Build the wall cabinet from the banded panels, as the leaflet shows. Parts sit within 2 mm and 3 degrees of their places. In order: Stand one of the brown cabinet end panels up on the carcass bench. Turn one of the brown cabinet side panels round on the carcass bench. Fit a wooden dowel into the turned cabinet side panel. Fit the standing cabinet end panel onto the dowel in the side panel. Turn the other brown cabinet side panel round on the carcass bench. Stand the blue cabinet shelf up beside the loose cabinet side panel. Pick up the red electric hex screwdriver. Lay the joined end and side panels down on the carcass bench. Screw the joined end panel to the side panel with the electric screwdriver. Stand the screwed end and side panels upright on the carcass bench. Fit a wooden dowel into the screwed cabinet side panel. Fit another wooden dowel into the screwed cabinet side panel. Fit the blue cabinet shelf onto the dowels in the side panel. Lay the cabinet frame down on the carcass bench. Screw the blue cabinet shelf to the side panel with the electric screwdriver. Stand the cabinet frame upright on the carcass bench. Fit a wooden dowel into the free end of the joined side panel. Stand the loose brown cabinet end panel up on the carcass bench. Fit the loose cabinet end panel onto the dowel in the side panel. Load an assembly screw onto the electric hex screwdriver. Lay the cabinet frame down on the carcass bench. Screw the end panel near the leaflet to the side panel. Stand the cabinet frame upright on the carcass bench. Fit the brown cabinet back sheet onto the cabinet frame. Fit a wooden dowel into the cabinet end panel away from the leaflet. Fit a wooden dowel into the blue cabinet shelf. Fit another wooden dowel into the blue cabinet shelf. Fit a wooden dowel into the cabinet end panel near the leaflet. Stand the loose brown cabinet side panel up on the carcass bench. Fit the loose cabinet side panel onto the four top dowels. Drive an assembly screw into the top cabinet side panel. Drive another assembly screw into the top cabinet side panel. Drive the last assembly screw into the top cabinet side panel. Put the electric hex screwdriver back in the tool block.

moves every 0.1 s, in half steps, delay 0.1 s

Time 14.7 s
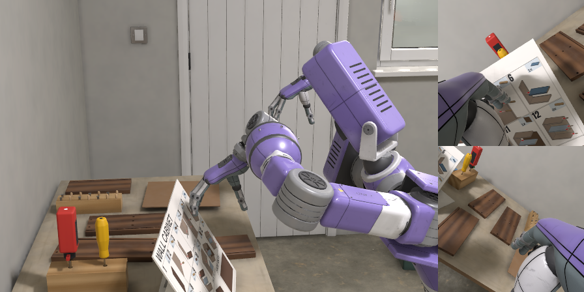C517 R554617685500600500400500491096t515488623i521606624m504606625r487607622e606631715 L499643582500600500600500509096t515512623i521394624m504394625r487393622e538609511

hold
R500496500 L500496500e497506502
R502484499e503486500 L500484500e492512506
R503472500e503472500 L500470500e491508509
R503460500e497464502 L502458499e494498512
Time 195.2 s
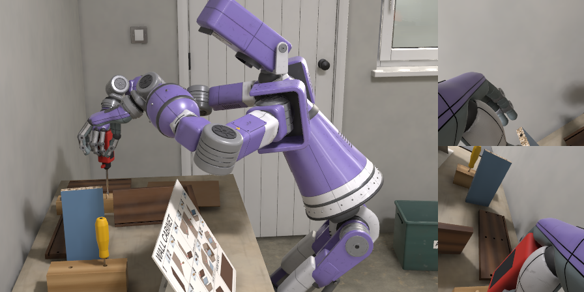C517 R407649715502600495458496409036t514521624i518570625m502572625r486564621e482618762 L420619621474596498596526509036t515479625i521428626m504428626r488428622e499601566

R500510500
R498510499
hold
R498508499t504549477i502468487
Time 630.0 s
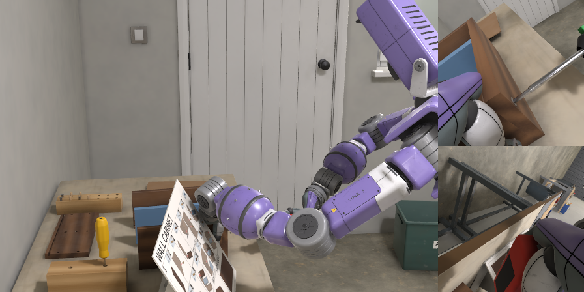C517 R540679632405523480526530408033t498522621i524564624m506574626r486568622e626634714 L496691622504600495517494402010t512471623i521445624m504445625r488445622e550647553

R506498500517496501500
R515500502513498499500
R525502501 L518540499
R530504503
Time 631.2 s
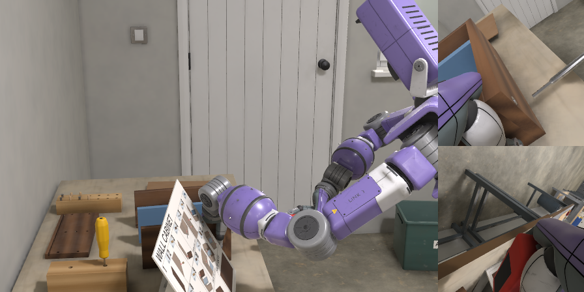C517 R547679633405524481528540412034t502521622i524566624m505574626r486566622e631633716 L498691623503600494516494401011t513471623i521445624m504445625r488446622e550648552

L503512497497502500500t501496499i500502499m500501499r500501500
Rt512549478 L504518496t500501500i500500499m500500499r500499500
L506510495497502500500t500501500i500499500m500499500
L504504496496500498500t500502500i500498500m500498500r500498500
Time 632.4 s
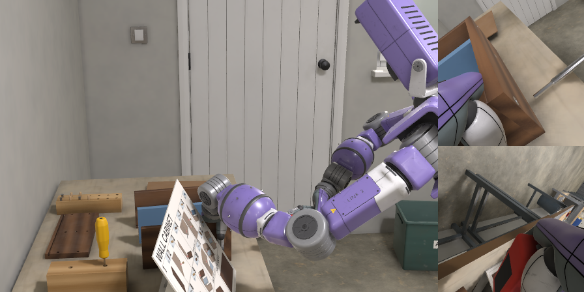C517 R548679633405524480528541413034t500521622i524566624m506574626r486566622e631632717 L498690622504600492516491402047t516486624i520421625m504427625r488427622e550647552

R535482541498512504500 L503434503504502502500t500501500i501502500
R523464563491522502500 L501420501t499496500i501505500
R508454571487528501500t511548479 L500418500501500501500t499494500i501505501r500499500
R501452575484530501500 L502418490506502503500t499495500i500504501
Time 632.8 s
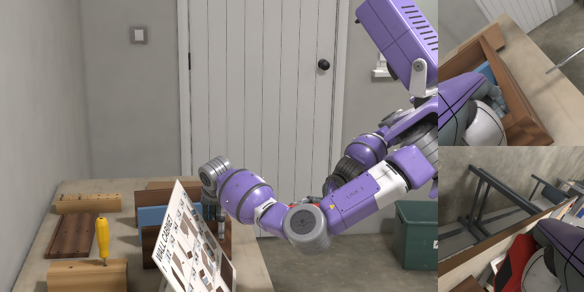C517 R554673644403522491517539409033t500521622i524565624m506574626r486566622e644632720 L498675623503600494516494401050t515487624i521422625m504423625r488423622e548644551

R498450575483530502500 L512428459514504503500i500501500
R498448575483532502500 L519434431520504504500
R498450572483530502500 L522442420522506504500
R497450576483530502500 L523444416525506504500
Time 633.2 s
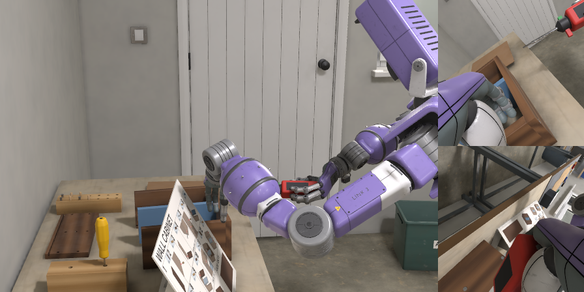C517 R554662661403521511495526404033t499521622i524565624m506574626r486566622e658629722 L501659613500600505513505401045t515484624i521424625m504423625r488423622e548641541

R497450576484532504500t510548479i496476490 L523446416525506504500
R497450576486532502500 L522446415524506505500
R497448576484532501500 L522450420524506505500
R495448575483530502500 L519456431520506504500
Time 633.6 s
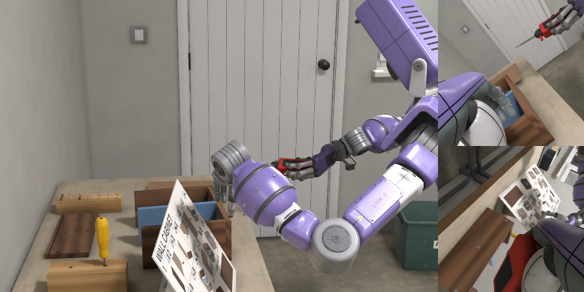C517 R554652679408523531472514405033t498522621i524565624m506574626r486567622e668625722 L506646595496597524508524403046t515484624i521423625m504423625r488423622e557640522

R494450573484530504500 L512468448514504501500
R496456564489526502500 L507482469508504500500
R498468548490520501500 L503492486
R497478530493514501500
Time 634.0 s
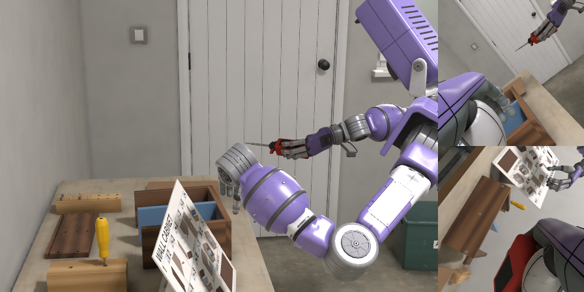C517 R553642695415526546453504412033t498522621i523565624m506574626r486567622e673621722 L508640586495594533504534406046t515484624i521423625m504423625r488423622e563638514

R498490513
hold
hold
hold
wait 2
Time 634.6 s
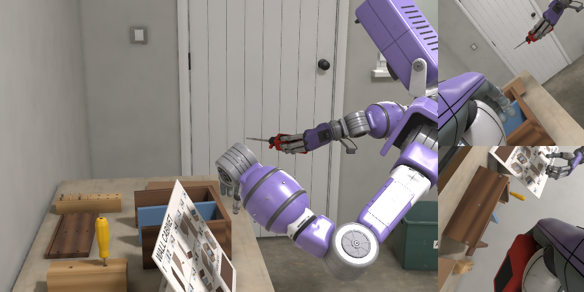C517 R553640697417527549449501414033t498522621i523565624m506574626r486567622e673620722 L509640586495594533504533406046t515484624i521423625m504423625r488423622e563638513

R503498500
hold
hold
R501500499
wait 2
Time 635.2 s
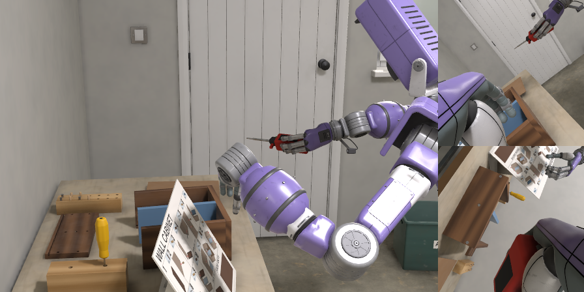C517 R553640697417527549449501414033t498522621i523565624m506574626r486567622e673619722 L509640586495594533504533406046t515484624i521423625m504423625r488423622e563638513

B502498500
B504496501
B507493502
B509490503
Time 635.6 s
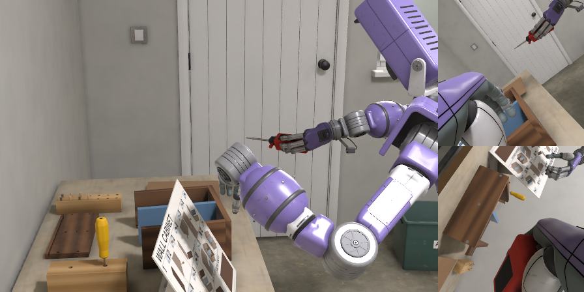C517 R553640699417527549449501414033t498522621i523565624m506574626r486567622e673619723 L508640587495594533504533406046t515484624i521423625m504423625r488423622e562638514

B512487504
B514485505
B517483505
B519480505
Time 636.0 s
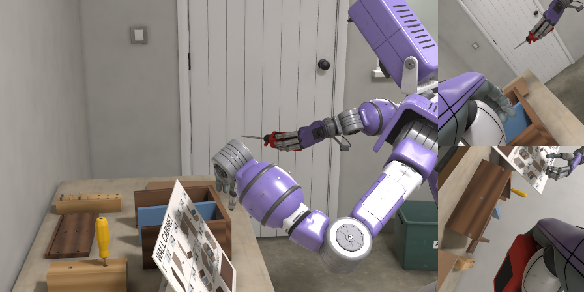C517 R549640705417527548450501413033t498522621i523565624m506574626r486567622e669619730 L506640593495594533506534406046t515484624i521423625m504423625r488423622e561638520

B521478506
B523476507
B526474508
B527472509
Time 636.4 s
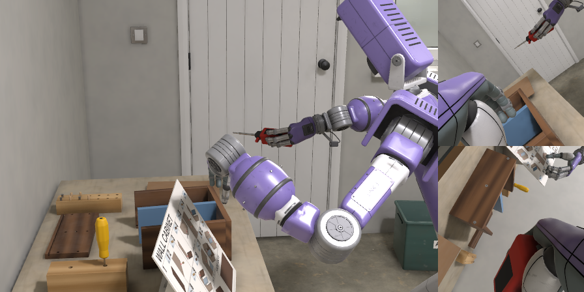C517 R542640716416527546452502412033t498522621i523565624m506574626r486567622e662619743 L501640604494594533507534406046t515484624i521423625m504423625r488423622e558638531

B528470509
B531468509
B532467509
B534465510
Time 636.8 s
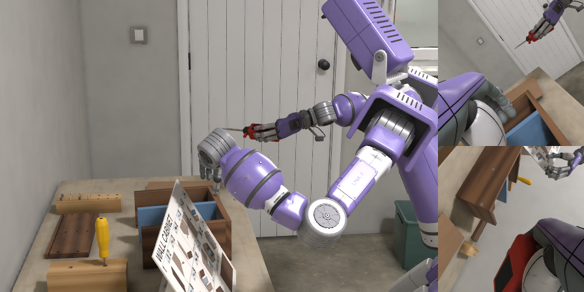C517 R533640731414527544455501411033t498522621i523565624m506574626r486567622e652619761 L495640617493594533510533406046t515484624i521423625m504423625r488423622e554638546

B535464511
B536463511
B536463511
B536462511
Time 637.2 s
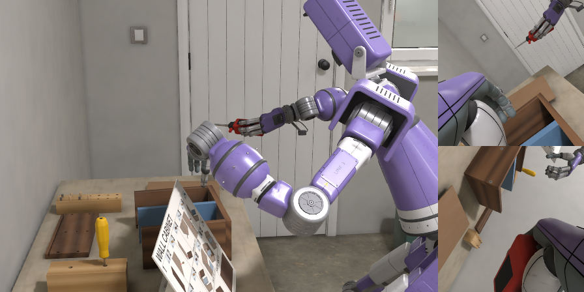C517 R520640748413527541458501409033t498522621i523565624m506574626r486567622e639619782 L486640633492594533513533407046t515484624i521423625m504423625r488423622e548638564

B537461511
B537462511
B538461512
B538462511
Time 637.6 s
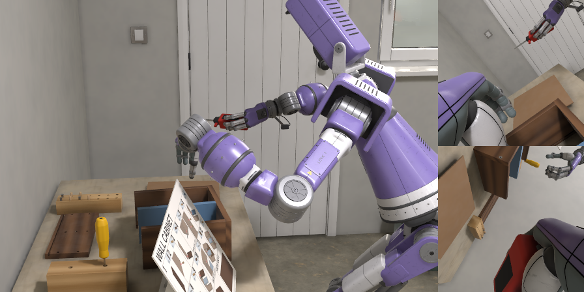C517 R507640766412527538461501408033t498522621i523565624m506574626r486567622e625619803 L477640650491594532516533407046t515484624i521423625m504423625r488423622e541638583

B538461511
B537462511
B536463511
B535464511
